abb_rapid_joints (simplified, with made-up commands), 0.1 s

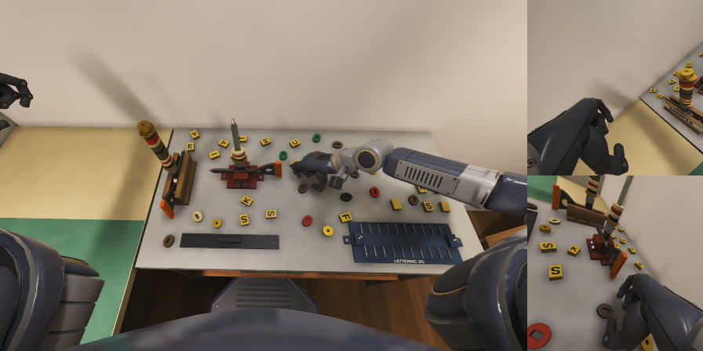R joints 57 71 -116 95 86 -32 -13, 434 -126 791, -13 11 -99, 64 77 0, 24, tips 16 20 107, 16 74 108, 6 44 74, -10 40 66, -22 39 59. L joints 85 73 -46 83 83 -96 -19, 419 499 1079, -1 -9 -100, -98 18 0, 26, tips 16 -19 107, 16 -75 108, 6 -44 74, -10 -40 66, -21 -39 59. Torso joints 570. Base. Head 1 60. Camera 99 2 1414, 50 1 -87, 2 -100 0
T_ROB_R: MoveAbsJ [57.3,71.4,-116.2,95.0,86.3,-31.6,-12.9], v10, fine, tool0;
T_ROB_R: g_MoveTo 24.3;
T_ROB_R: Set_thumb [16.3,19.6,106.7];
T_ROB_R: Set_index [16.4,74.2,108.0];
T_ROB_R: Set_middle [6.2,43.7,74.2];
T_ROB_R: Set_ring [-10.0,40.3,65.7];
T_ROB_R: Set_little [-21.6,39.5,59.2];
T_ROB_L: MoveAbsJ [85.2,73.0,-45.9,83.2,82.8,-96.4,-19.0], v10, fine, tool0;
T_ROB_L: g_MoveTo 25.8;
T_ROB_L: Set_thumb [16.4,-18.7,106.7];
T_ROB_L: Set_index [16.4,-75.4,108.1];
T_ROB_L: Set_middle [6.2,-43.6,74.2];
T_ROB_L: Set_ring [-9.9,-39.9,66.0];
T_ROB_L: Set_little [-21.1,-39.2,59.4];
Set_torso [569.8];
Set_base [0.0,0.0,0.0];
Set_head [0.9,60.0];

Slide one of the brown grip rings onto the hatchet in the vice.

T_ROB_R: MoveAbsJ [57.2,71.1,-116.4,94.9,85.9,-31.4,-12.7], v20, fine, tool0;
T_ROB_R: g_MoveTo 24.7;
T_ROB_R: Set_thumb [16.2,19.7,106.7];
T_ROB_R: Set_index [16.4,74.2,107.9];
T_ROB_R: Set_middle [6.2,43.7,74.3];
T_ROB_R: Set_ring [-10.1,40.4,65.0];
T_ROB_R: Set_little [-21.3,39.4,58.6];
T_ROB_L: g_MoveTo 25.4;
T_ROB_L: Set_thumb [16.2,-19.1,107.5];
T_ROB_L: Set_index [16.8,-75.4,108.1];
T_ROB_L: Set_middle [6.2,-43.7,73.9];
T_ROB_L: Set_ring [-9.9,-39.8,66.0];
T_ROB_L: Set_little [-20.8,-39.3,59.4];
Set_base [0.0,0.1,0.0];
